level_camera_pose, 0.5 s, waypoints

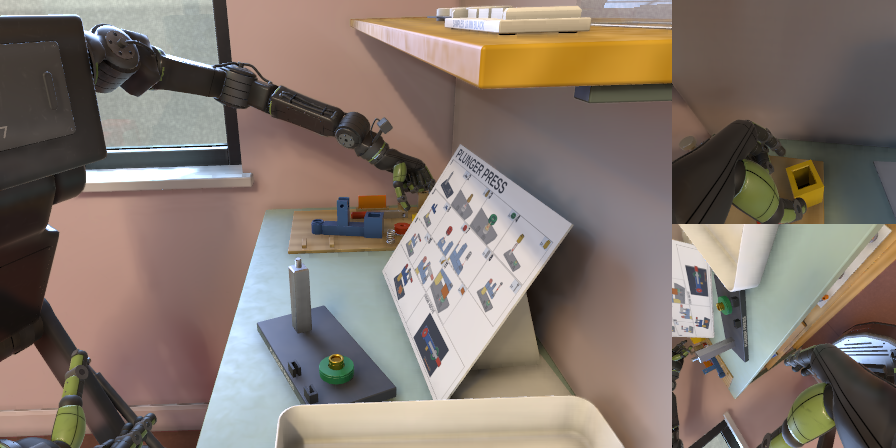R -269 402 499, 6 -17 98, 44 89 13, 96, tips 15 -12 123, 21 106 124, 4 106 125, -13 107 122, -28 104 102. L 180 405 1149, 27 88 -39, -87 5 -50, 38, tips 15 -10 124, 15 -83 125, 6 -43 74, -10 -40 66, -22 -39 59. Base. Camera 504, -1 37 93, 100 3 0
R433600375506483598544589513096t500500500i500500500m500500500r500500500l500500500 L545601537527588461413505450038t500500500i500500500m500500500r500500500l500500500 B500500500

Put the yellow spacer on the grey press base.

L547610533527588461413504450038i499500500r500499500
